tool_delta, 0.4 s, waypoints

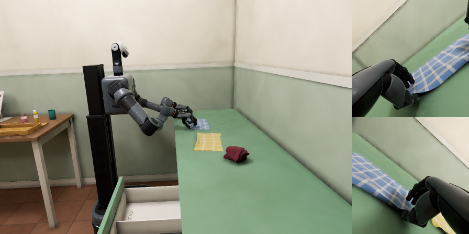R 95 510 1626, 43 90 2, 90 -43 1, 25, tips 17 26 123, 25 68 124, 6 67 124, -13 41 67. L 81 508 1857, 43 90 2, -90 43 -3, 24, tips 17 -26 124, 25 -67 125, 6 -67 125, -13 -40 67. Base. Camera 1338, -1 26 97, 100 4 0

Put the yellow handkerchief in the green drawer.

R500503471500500500509t500493500i500506500m500506500r500500500 L500496472500500500506t500505500i501495500m500495500r500500500 B500500500
